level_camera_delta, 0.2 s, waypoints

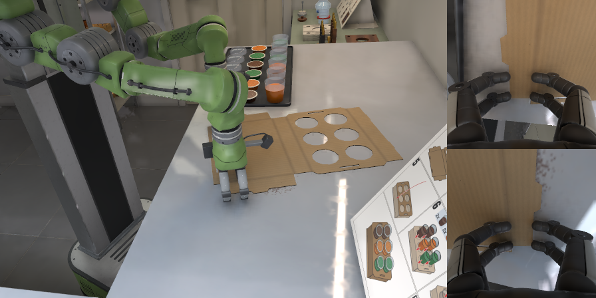R -30 545 637, 0 100 9, 10 9 -99, 30, tips 18 -22 131, 18 23 131, -18 23 131, -18 -22 131. L -55 546 934, 1 100 -10, 9 -10 -99, 30, tips 18 22 130, 18 -24 130, -18 -24 130, -18 22 131. Base. Camera 545, -5 56 82, 100 9 0

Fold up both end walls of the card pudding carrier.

R438504490502509501497i500497499m500497500r500501500 L477503487500515500496t500501501i500504501m500504502r500499500 B500500500
